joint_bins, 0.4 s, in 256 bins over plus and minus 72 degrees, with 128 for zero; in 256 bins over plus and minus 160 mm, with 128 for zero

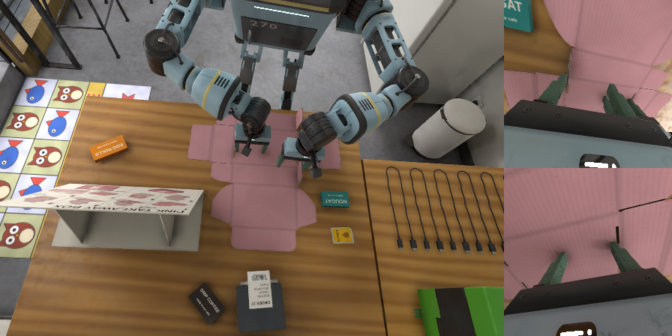R joints 116 15 -98 89 85 -80 68, 510 -25 15, 1 0 -100, 12 -99 0, 80. L joints 115 27 -84 83 -92 87 -118, 579 113 87, 1 -12 -99, 11 -99 12, 75. Torso joints 358. Base. Camera 984 -17 889, -42 1 -91, -15 99 8

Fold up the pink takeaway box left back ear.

128 128 128 129 128 128 128 185 115 130 136 129 131 106 123 174 128 128 128 128
